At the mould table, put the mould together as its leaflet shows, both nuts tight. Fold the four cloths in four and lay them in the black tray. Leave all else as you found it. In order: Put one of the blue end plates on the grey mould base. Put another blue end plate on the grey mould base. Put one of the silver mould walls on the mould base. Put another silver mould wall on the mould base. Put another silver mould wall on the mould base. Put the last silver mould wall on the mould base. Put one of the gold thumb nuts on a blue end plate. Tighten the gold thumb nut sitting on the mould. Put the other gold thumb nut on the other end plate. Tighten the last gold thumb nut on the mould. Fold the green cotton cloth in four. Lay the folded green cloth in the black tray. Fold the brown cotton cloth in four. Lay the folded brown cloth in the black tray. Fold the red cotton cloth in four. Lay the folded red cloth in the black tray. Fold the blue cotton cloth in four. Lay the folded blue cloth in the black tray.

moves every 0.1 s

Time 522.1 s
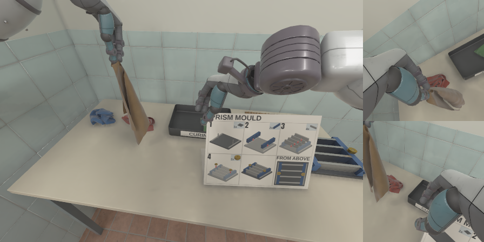C540 R516568340463593504495494600040t521528653i530588655m506588655e647514272 L445535374498599485494485401000t521454654i530435655m506439655e359530300 E506540

R484507506499512509500 L498499501502496500500
R485507506499512509500 L498500501502496500500
R485506507499513509500e487505518 L498499501503496500500
R484506506499512509500 L498499501503495500500
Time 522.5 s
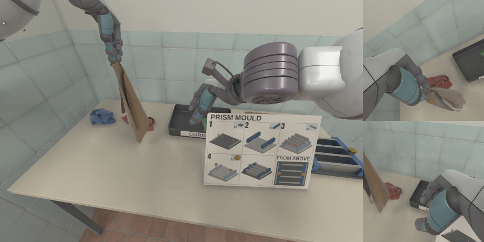C540 R509570342453588510513496599040t521528653i530588655m506588655e643517279 L444534374499599488500488401000t521454654i530435655m506439655e358529299 E506540

R483507506499512509500 L497499501503495499500
R481509506500511509500 L497500501503495500500
R479510507501510510500 L496500501503495500500
R475513508502507512500e485521521 L496500502503493501500
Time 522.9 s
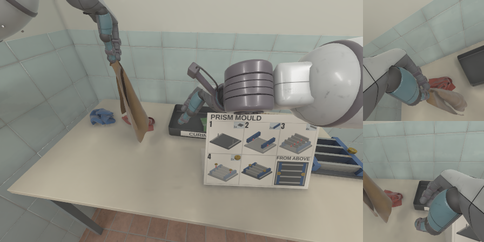C540 R501573345444581517528499596040t521528653i530588655m506588655e637522287 L443534375500600492506492401000t521454654i530435655m506439655e357530298 E506540

R472515509504505513500e485526521 L496499502504492501500
R470517509505503513500 L496499502504492501500
R468518509505503514500 L496500502504492501500
R468517509506503514500e481543520 L495500502504492501500
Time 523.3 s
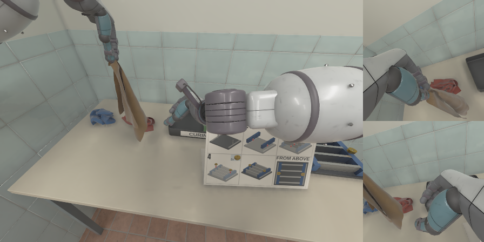C540 R489579350431569524533500594040t521528653i530588655m506589655e631534295 L441534376500600497518497402000t521454654i530435655m506439655e357529298 E506540

R469517509506504514500e479543519 L496499502504492501500
R471517508505503513500e479548515 L496499502503492501500
R472515508505503513500e481561510 L497499502503493501500
R477514507504503511500e482566504 L497500502503494501500
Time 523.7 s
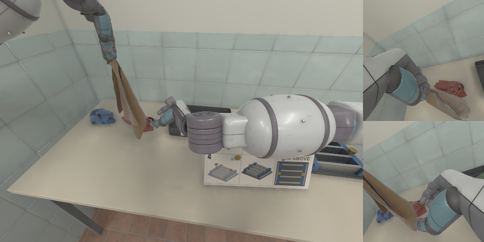C540 R476584353422553532537499593040t521528653i530588655m506589655e623553302 L440533377499600502528502404000t521454654i530435655m506439655e357529298 E506540

R480512506504503509500e484562500 L497501501502495501500
R484509504503502508500e486549497 L498500501502496501500
R488507503503501506500e489537496 L499500501502497500500
R494504502502501504500e494522497 L499500500501498500500
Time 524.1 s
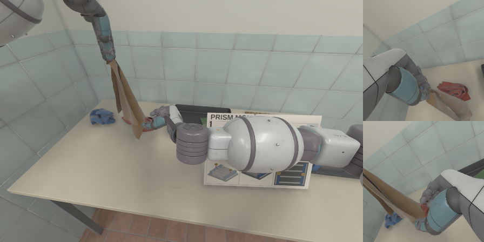C540 R469588355417544536540500592040t521528653i530588655m506588655e617573301 L439534378498600505534505406000t521454654i530435655m506439655e357529298 E506540

Re497511498
hold
hold
R500500500
